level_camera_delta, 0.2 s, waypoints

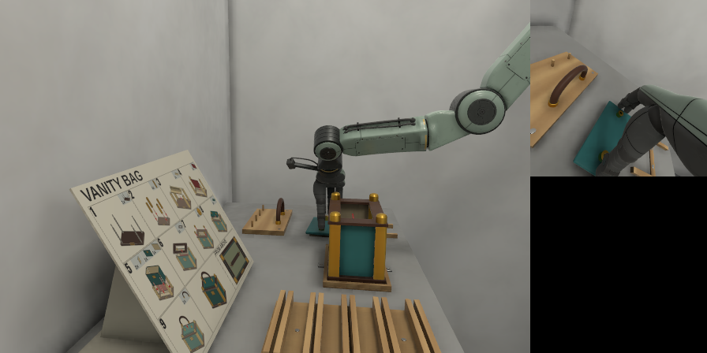R 171 333 1145, 1 100 1, 25 -1 97, 115, tips 20 -13 147, 31 125 149, 8 126 150, -13 48 80. Base. Camera 373, 0 18 98, 100 1 0

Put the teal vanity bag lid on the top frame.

R500510500500500500499t500500500i500500500m500500500r500500499 B500500500
